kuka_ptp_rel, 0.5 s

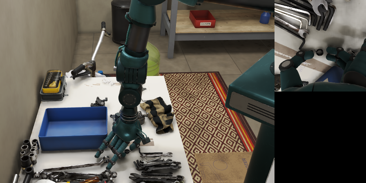R joints -36 76 102 -3 -1 -44, 426 320 3, 1 7 -100, 17 98 7, 29, tips 0 -25 129, 35 102 129, 12 22 131, -12 22 131, -35 102 129. Camera -142 942 824, 54 -64 -55, -76 -65 2

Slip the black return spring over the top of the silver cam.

GRIP(14.8)
SET_thumb({thumb_x 0.0, thumb_y 6.4, thumb_z 0.1})
SET_middle({middle_x 0.0, middle_y -9.1, middle_z 0.1})
SET_ring({ring_x 0.0, ring_y -9.1, ring_z 0.1})
